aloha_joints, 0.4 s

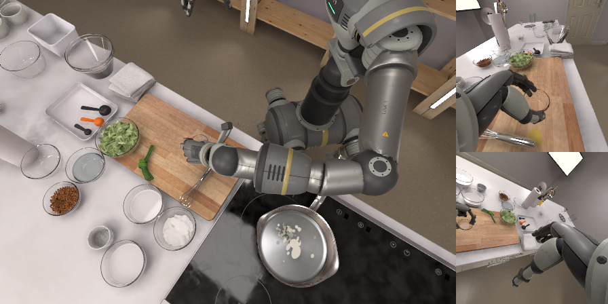R joints 130 17 -81 98 -98 97 -100, 539 42 370, 0 0 -100, 100 0 0, 81, tips 13 -10 103, 18 89 104, 3 90 105, -11 90 102, -24 88 86. L joints 92 66 -88 91 115 -42 7, 624 255 97, -16 -52 -84, -96 27 1, 40, tips 12 -11 104, 20 -64 106, 5 -62 105, -9 -36 47, -18 -35 42. Torso joints 240. Camera 601 595 788, -8 -39 -92, -98 20 0
[1.598, 1.144, -1.543, 1.582, 2.004, -0.734, 0.117, 0.49, 0.012, -0.011, 0.104, 0.020, -0.064, 0.106, 0.005, -0.062, 0.105, -0.009, -0.036, 0.047, -0.018, -0.035, 0.042, 2.266, 0.304, -1.419, 1.719, -1.704, 1.695, -1.746, 1.00, 0.013, -0.010, 0.103, 0.018, 0.089, 0.104, 0.003, 0.090, 0.105, -0.011, 0.090, 0.102, -0.024, 0.088, 0.086, 0.240]

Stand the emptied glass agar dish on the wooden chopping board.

[1.435, 0.947, -1.451, 1.319, 2.317, -0.767, -0.169, 0.31, 0.014, -0.027, 0.102, 0.018, -0.055, 0.104, 0.005, -0.055, 0.103, -0.009, -0.036, 0.047, -0.018, -0.035, 0.042, 2.265, 0.305, -1.419, 1.720, -1.703, 1.695, -1.746, 1.00, 0.013, -0.010, 0.103, 0.018, 0.089, 0.104, 0.003, 0.090, 0.105, -0.011, 0.090, 0.102, -0.024, 0.088, 0.086, 0.240]
